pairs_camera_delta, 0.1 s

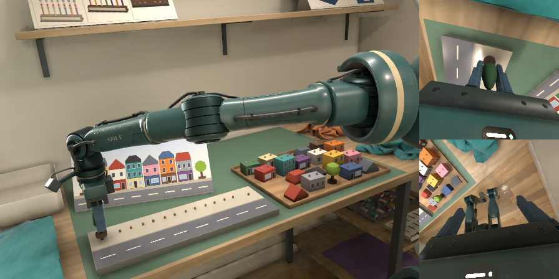R 734 -204 1023, -5 95 31, 100 3 6, 110. L -266 204 840, 7 95 32, -42 -26 87, 26. Base. Camera 1290, -7 -94 -32

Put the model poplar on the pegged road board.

L: position x=+1 y=+9 z=+3 grip=-26
